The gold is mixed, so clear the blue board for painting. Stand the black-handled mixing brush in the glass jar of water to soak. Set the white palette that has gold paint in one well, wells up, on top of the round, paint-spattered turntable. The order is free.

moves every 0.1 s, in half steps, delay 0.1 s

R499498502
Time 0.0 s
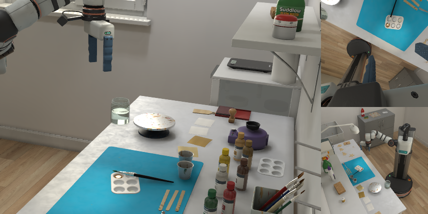C520 R456589579500600500549500413096e399560550

R503500502
R517502500503502495500
R538508495508508489500
R564516486512512484500
R587526478515516479500
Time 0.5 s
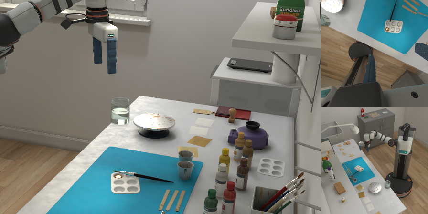C520 R464591577507600506545502411096e403565550

R601540471519522477500
R609556464519528477500e547592506
R612576456516534477500e551602519
R606600455511536481500e550602530
R592622457504536488500e543600540
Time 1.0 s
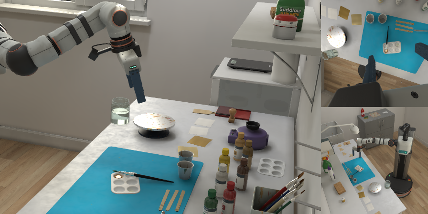C520 R493610566529594517521511403096e415588554

R573638466499534494500
R552646475493530500500
R531646488489524505500
R513634499488516506500
R503614507485512507500
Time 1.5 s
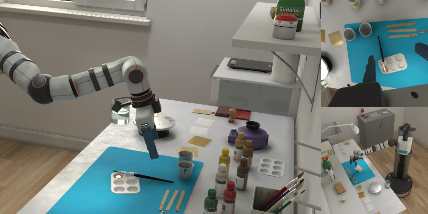C520 R505648560530595506498507400096e423611568

R495588511488508506500
R493560510491504506500
R494530505
hold
hold
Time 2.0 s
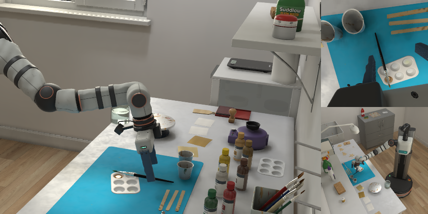C520 R505662562526597499494501400096e423617575

R497498500
hold
R496498502
hold
hold
R496498502
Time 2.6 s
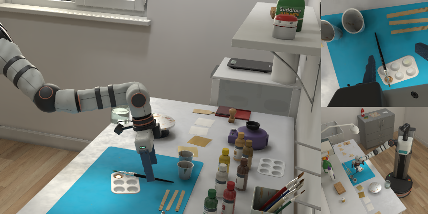C520 R505662562526597499494500400096e423617574

hold
hold
R502516497500500500460
R506534492500498500460
R506540492498498499460
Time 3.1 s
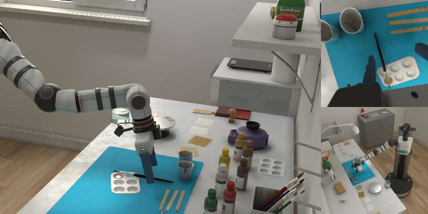C520 R505666561526597499495501400085e424617576

R503534492498500499460
R500526493500500500468
R499520494
R498510499
R497502500
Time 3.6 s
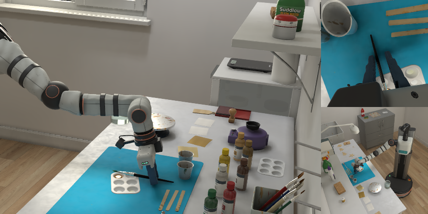C520 R506673559525597500495501400027e427617581

hold
hold
R497498500498500499473
hold
hold
hold
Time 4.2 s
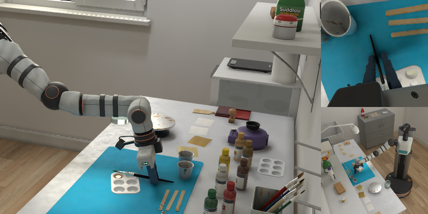C520 R506673559526597499495500400007e427617580

R498494503
R504476512505496496500
R512454525509490491500
R515442548512484486500
R516440570517478483500
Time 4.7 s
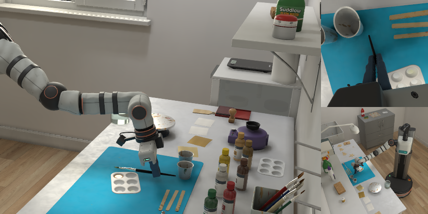C520 R509667563530595504500504400006e425617577

R516442585521474481500
R511446591521474481500
R506450595521474481500
R501452599522474479500
R497454601522474479500
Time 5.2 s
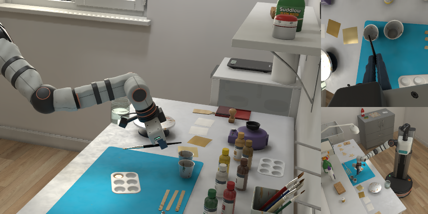C520 R512652586543586528525519405006e420618570

R493456600521476478500
R487456601521476478500
R484456602521474478500
R479458603521474478500
R476458603522476476500
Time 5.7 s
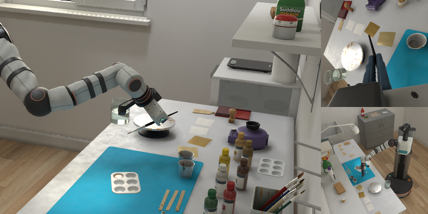C520 R510641614549569553551527418006e417620568

R472458602520476475500
R467460602519476477500
R463460601519476477500
R460462602520478475500
R456464601520478475500
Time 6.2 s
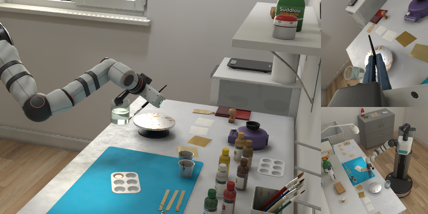C520 R501630641548547574573526437006e415628575

R451464600520476475500
R447464600520476475500
R445464596519478477500
R441466593519478477500
R438470591518478474500
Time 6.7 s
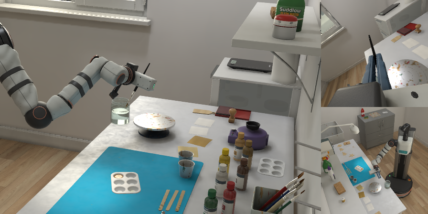C520 R487621668538522590589517458006e410639592

R437476585518480474500
R438482577517480476500
R452490554515482482500
R468498531512486486500
R485502514506492492500
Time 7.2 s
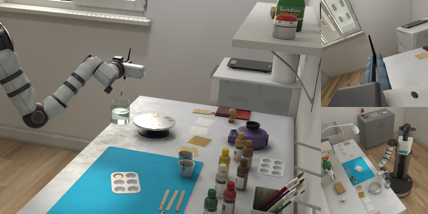C520 R473616687524500597597502476006e403645606

hold
hold
R495528497
R494556491
R495566489503500500500
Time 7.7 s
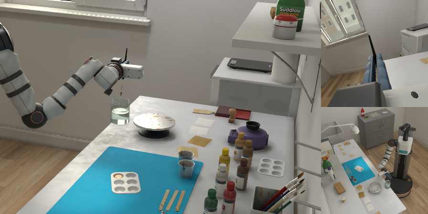C520 R471621687522498598598500478006e401646604

R495564489
R495558489
R496552492
R496546492
R497538493
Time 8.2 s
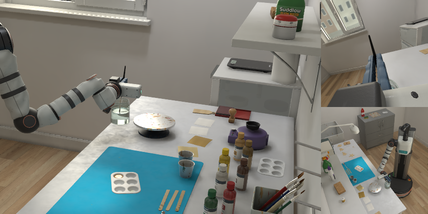C520 R471637684522497598598500478006e398647599

R496530495
R497522498
R498512499
hold
hold
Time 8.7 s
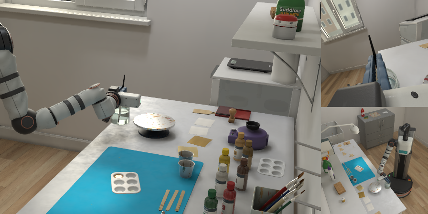C520 R471643683522497598598500478006e398647598

hold
R497498500500500500525
hold
hold
R499500502
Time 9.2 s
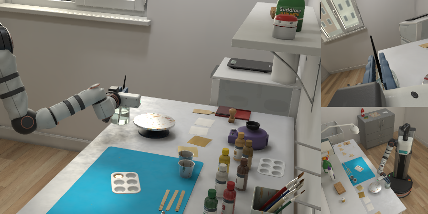C520 R471643683522497598598500478032e398647598

hold
hold
hold
hold
R496498470497498500540
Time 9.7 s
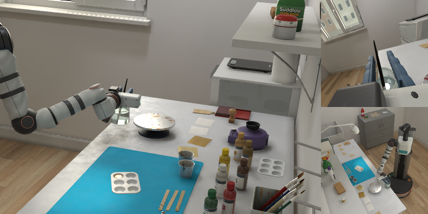C520 R471643683522497598598500478032e398647598

R495496438492496501540
R501500412483494500540
R509504401476490503540
R514510397470488504540
R518514395466486503523
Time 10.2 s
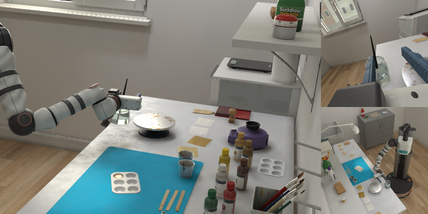C520 R472644662516512598599499484078e404634572

R519514393466486503500
R519514393465486505500
R517516392463486503500
R516516391464486502500
R513518389464488502500
